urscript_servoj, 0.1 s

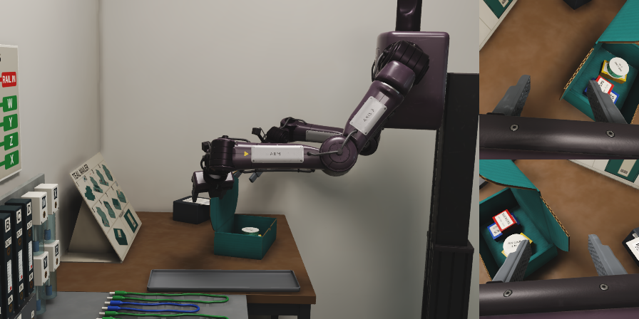R joints 11 22 5 85 -71 -22 18, 558 -186 197, 46 64 -62, 81 -59 -1, 70. L joints 30 21 -4 62 -77 -21 14, 606 162 199, 31 -70 -65, -88 -47 7, 70. Torso joints 939. Base. Camera 204 1823 589, 18 -97 -16, -98 -19 3
servoj([0.1901, 0.3865, 0.0884, 1.4755, -1.2462, -0.3885, 0.3170]) # right
rq_move(92) # right
servoj([0.5275, 0.3677, -0.0624, 1.0742, -1.3492, -0.3743, 0.2400]) # left
rq_move(93) # left
set_torso([0.939])
set_base([0.000, 0.000, 0.0000])

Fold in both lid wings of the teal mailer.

servoj([0.2021, 0.3732, 0.0681, 1.4519, -1.2220, -0.3956, 0.2986]) # right
servoj([0.4887, 0.3582, -0.0589, 1.1080, -1.3130, -0.3662, 0.2087]) # left
set_base([0.000, 0.000, -0.0001])
